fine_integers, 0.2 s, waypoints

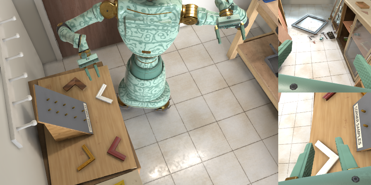R 493 -271 209, 63 41 -66, 55 -84 0, 38. L 344 431 435, 91 23 -34, 19 -97 -15, 110. Base. Camera 1323 28 1502, -50 -3 -86, -9 100 2
49294,-27099,20880,-25535,-7616,-11565,3810,34433,43149,43514,-23944,-1004,-16502,11000,0,0,0

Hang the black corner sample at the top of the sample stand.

49307,-27103,20868,-25538,-7614,-11557,3810,35614,42970,42540,-24377,-578,-16294,11000,0,0,-2
